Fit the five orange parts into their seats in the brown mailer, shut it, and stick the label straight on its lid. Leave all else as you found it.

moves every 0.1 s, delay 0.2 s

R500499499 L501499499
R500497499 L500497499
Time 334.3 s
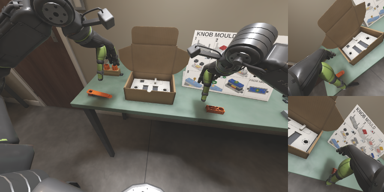C543 R561569334500600499528501596096t515488623i521606624m504606625r487607622l472604602e614549271 L470552341501600500471500404096t515512623i521394624m504394625r487393622l472396602e396538301 E517542

R501494499e500495500 L500494499e500495500
R501489499e501490500 L501489498e500489500
R501484499e500484500 L501484498e500484500
R500480499e500481500 L501479499e500481500
R500475499e499478500 L500475499e501479501
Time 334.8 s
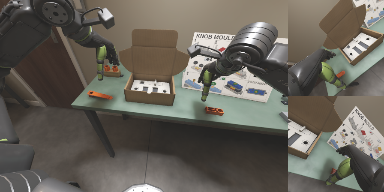C543 R561568334500600499528501596096t515488623i521606624m504606625r487607622l472604602e613550272 L470552340501600499471500404096t515512623i521394624m504394625r487393622l472396602e396539301 E517542

R500473498e499477501 L500473499e502478501
R501477498e500480500 L501477499e501480500
R501484499e500484500 L501483498e500484500
R501483499e500484500 L500483498e500484500
R500481499e500483500 L500481499e500483500
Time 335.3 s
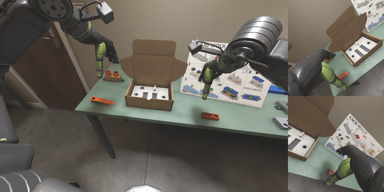C543 R561566333500600499528501596096t515488623i521606624m504606625r487607622l472604602e613548272 L470549341501600499471499404096t515512623i521394624m504394625r487393622l472396602e397538301 E517542

R500482498e500483500 L500482499e500483500
R500483498e500483500 L501483499e500483500
R501484499e500484500 L501483499e500484500
R501484499e500485500 L501484499e500485500
R501483499e500485500 L500483498e500484501
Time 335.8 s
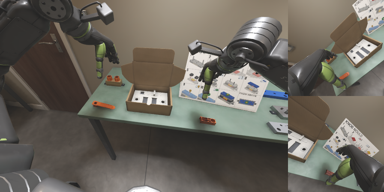C543 R561566333500600499528501596096t515488623i521606624m504606625r487607622l472604602e613548272 L470549340501600499471500404096t515512623i521394624m504394625r487393622l472396602e397538301 E517542

R500479499e500481500 L500479498e500481501
R500478499e500479500 L500477499e500478500
R500478498e500479500 L501478499e500479500
R501480498e500481500 L501480498e500481500
R501480498e500482500 L501480498e500481500
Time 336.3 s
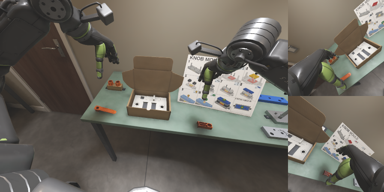C543 R561567333500600499528501596096t515488623i521606624m504606625r487607622l472604602e613549271 L470550340501600499471500404096t515512623i521394624m504394625r487393622l472396602e397539301 E517542

R501480499e500481500 L500480499e500481500
R500481499e500481500 L500480499e500481501
R500479499e500479500 L500478499e500480501
R500477499e500478500 L501477498e500478500
R501479498e500480500 L501479498e500479500
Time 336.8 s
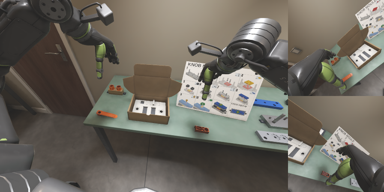C543 R561567333500600499528501596096t515488623i521606624m504606625r487607622l472604602e613548271 L470550340501600499471500404096t515512623i521394624m504394625r487393622l472396602e397538301 E517542

R501482498e501482500 L501482498e499481500
R501486498e501485499 L501486499e498483499
R500492499e499491501 L501491499
L500496498
hold
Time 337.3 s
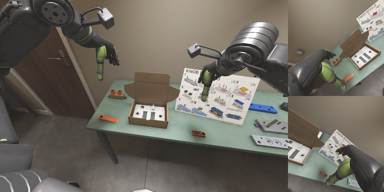C543 R561569333500600499529501596096t515488623i521606624m504606625r487607622l472604602e613549271 L470552340501600499471500404096t515512623i521394624m504394625r487393622l472396602e396539301 E517542

hold
R501497498
hold
E497500
E481501
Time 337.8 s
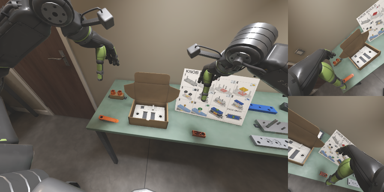C543 R561568333500600499528501596096t515488623i521606624m504606625r487607622l472604602e613549271 L469552340501600499471500404096t515512623i521394624m504394625r487393622l472396602e396538300 E517542

E452503
E418506
E388508
E369509
E363510
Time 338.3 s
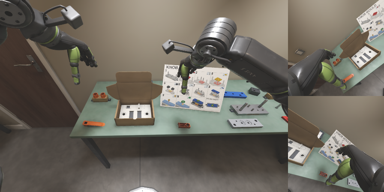C543 R536568344500600499506501600096t515488623i521606624m504606625r487607622l472604602e601549295 L445551330501600500494500400096t515512623i521394624m504394625r487393622l472396602e382538275 E504543

E372509
E394507
E428505
hold
hold
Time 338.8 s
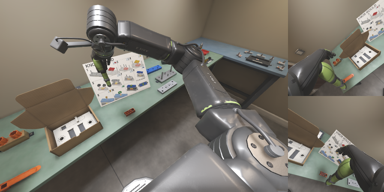C546 R456567339501600499442501582096t515488623i521606624m504606625r487607622l472604602e537547342 L393550272501600500557500418096t515512623i521394624m504394625r487393622l472396602e379537189 E465546

hold
hold
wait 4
R501500498499500501500
R501500496496501502500
R500501494493501503500e505499501
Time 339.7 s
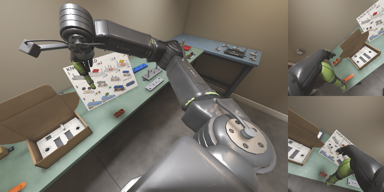C547 R446567335501600499435501576096t515488623i521606624m504606625r487607622l472604602e527547344 L390550262501600500564500423096t515512623i521394624m504394625r487393622l472396602e383537179 E460546

R500502491491502504500e506498501
R500503488489503505500e506501501
R499503485485504506500e507502501
R499501482482505507500e510504502
R500499480479506508500e512504502
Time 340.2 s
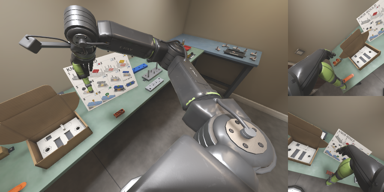C547 R445568331496599488437507577096t515488623i521606624m504606625r487607622l472604602e529548345 L390550262501600500564500423096t515512623i521394624m504394625r487393622l472396602e383537179 E460546

R500498478475507508500e514504502
R500496476472509507500e515503502
R501491474469511507500e514503501
R501487474466512506500e517503501
R502482474462514505500e519505501
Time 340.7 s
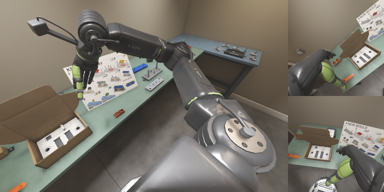C547 R443568317477582448445534577096t515488623i521606624m504606625r487607622l472604602e535550346 L390550262501600500564500423096t515512623i521394624m504394625r487393622l472396602e383537178 E460546

R503475477459516504500e520503500
R504471481455517502500e520502499
R504467486452518499500e521505499
R504462492449518497500e520504498 Le500499500
R505460499447519495500e521504497
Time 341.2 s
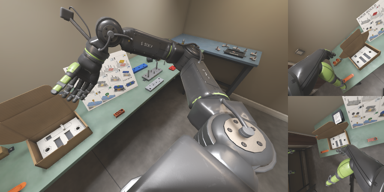C547 R443555303452526416460578548096t515488623i521606624m504606625r487607622l472604602e546551346 L390550262501600500564500423096t515512623i521394624m504394625r487393622l472396602e383537179 E460546

R506459508444519493500e522504496
R506460517441518491500e523504496 Le500499500
R507463526438516490500e522504496
R508468533436515489500e523505495
R509473539435514489500e523504494
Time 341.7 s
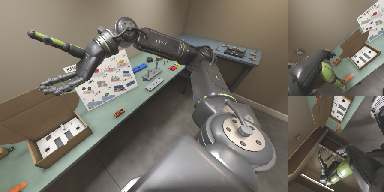C546 R443530306423459451475590464096t515488623i521606624m504606625r487607622l472604602e558552345 L390550262501600500564500423096t515512623i521394624m504394625r487393622l472396602e383536178 E460546

R510479544433513490500e521502494
R508485546433513492500
R505492543438513495500
R501499536445513497500
R497505529452513497500
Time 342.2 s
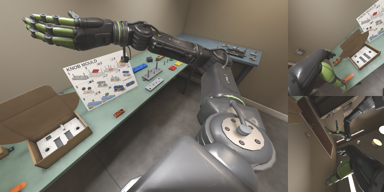C547 R447518332411466531466503406096t515488623i521606624m504606625r487607622l472604602e569553341 L390550262501600500564500423096t515512623i521394624m504394625r487393622l472396602e383536178 E460546

R496510524458512497500
R497516520461512497500
R500523516462513496500
R503527512464513494500
R505531509466513493500
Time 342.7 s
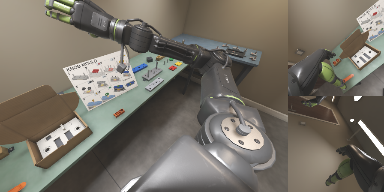C547 R446524349422518560445434448096t515488623i521606624m504606625r487607622l472604602e568554342 L390550262501600500564500423096t515512623i521394624m504394625r487393622l472396602e383536178 E460546

R507533505468514492500
R510534501469514491500
R512533497472513491500
R514533494475513490500
R516532492477513490500e492502502
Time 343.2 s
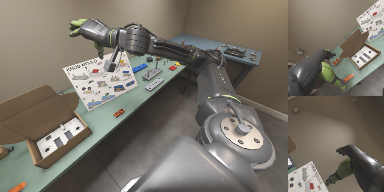C547 R449544353443565550430430511096t515488623i521606624m504606625r487607622l472604602e565554343 L390550262501600500564500423096t515512623i521394624m504394625r487393622l472396602e383536178 E460546

R517529491480512490500e493504502
R518527490482511489500
R518523489484511489500
R518520489487510490500
R517517489489509491500
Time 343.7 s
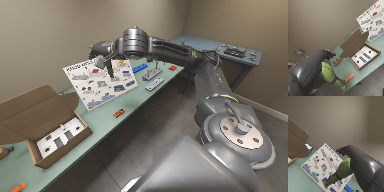C547 R459563348468590528427458553096t515488623i521606624m504606625r487607622l472604602e562555344 L390550262501600500564500423096t515512623i521394624m504394625r487393622l472396602e383536178 E460546

R517514490490508492500
R515511491492507492500e496503502
R513509492494506493500e493502501
R511507493495504494500e496502501 Le499501502
R508504496497503496500
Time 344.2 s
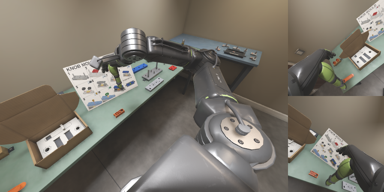C547 R469572342487598512432482571096t515488623i521606624m504606625r487607622l472604602e560555344 L390550262501600500564500423096t515512623i521394624m504394625r487393622l472396602e383536178 E460546

R506504497498502497500
hold
hold
R501499499500500500500
hold
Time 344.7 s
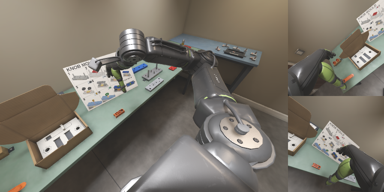C547 R472575340494600507435491576096t515488623i521606624m504606625r487607622l472604602e559555344 L390550262501600500564500423096t515512623i521394624m504394625r487393622l472396602e383537179 E460546

hold
hold
hold
R501498498
R502498498
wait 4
Li501500500r500516501l500505502
Li502500500m501500500r500543492l502529507
Li502500500m502500500r502562465l506558491
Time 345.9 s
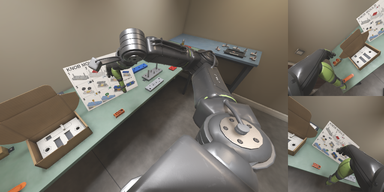C547 R473575340494600507435491576096t515488623i521606624m504606625r487607622l472604602e559555344 L390550262501600500564500423096t515512623i521394624m504394625r487393622l472396602e383537179 E460546

Lr503547448l507558463
Ll505531455
Ll501507470
Ll500499488
Lr500499496l500500495
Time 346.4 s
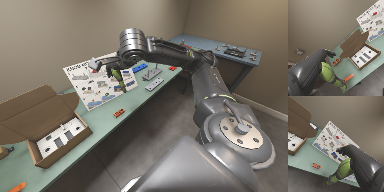C547 R473575340494600507435491576096t515488623i521606624m504606625r487607622l472604602e559555344 L390550262501600500564500423096t515512623i523394624m506394625r490460574l479462573e383537179 E460546

Lr500499496
Ri501500500m501500500r500484501l500495502
Ri502500500r500456492l502471507
Ri502500500m502500500r502438465l506442491
Rr503453448l507442463
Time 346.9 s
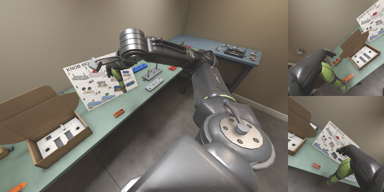C547 R473575340494600507435491576096t515488623i521606624m504606625r487606622l472604602e559555344 L390550262501600500564500423096t515512623i523394624m506394625r490460567l479461560e383537179 E460546

Rr502480458l505469455
Rr501497481l501493468
Rl500500490
Rr500500498l501500498 Lt500497501i501504501m500504500
Rr500500498l501500498 L498505497500500501500t500488501i501515501m500512500
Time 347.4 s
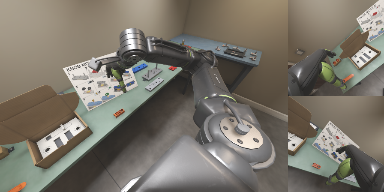C547 R473575340494600507435491576096t515488623i523606624m506606625r490540570l479539564e559555344 L390550262501600500564500423096t515512623i523394624m506394625r490460566l479461560e383537179 E460546

Rr500500498 L494514494500499502500i500514501m500512500
Rr500500498 L489525491500498503500t500488500i500511500m500512500
Rl500500499 L485534488500498503500t500489500i500511500m500512500
Rr500501499 L482540485500498504500t500487500i500511500m500512500
Rl500501499 L481542485500498505500t500487500i500511500m500512500
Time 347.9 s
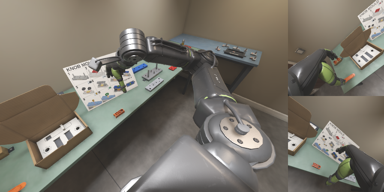C547 R473575340494600507435491576096t515488623i523606624m506606625r490539568l479538561e559555344 L388555260499600500565501424078t515501624i524409626m506405625r490460566l479461560e383540175 E460546

L481542485500498505500i500502500m500504500l500500499
L482542485500498504500t499500500i500502500m500502500
L482542485500498504500t500501500i500502500m500501500
L481542485500498505500t501483497i499511498m500510498r500500498l501499499
L481542485500498505500t500498500i500502500m500502500r499500500l501500500
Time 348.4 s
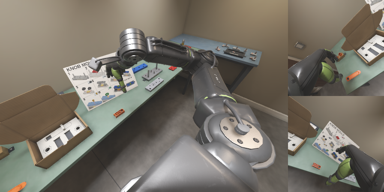C546 R473575340494600507435491576096t515488623i523606624m506606625r490540566l479539559e559555344 L376580252491600499568506427049t515485624i524421626m506420625r490460566l478461559e388550160 E460546

L482542486500498505500t500501500i500498500m501500500r500500501
L482542486500497505500r500500501l500500501
L481542485500497505500
L481542485500498505500
L482541486500498505500
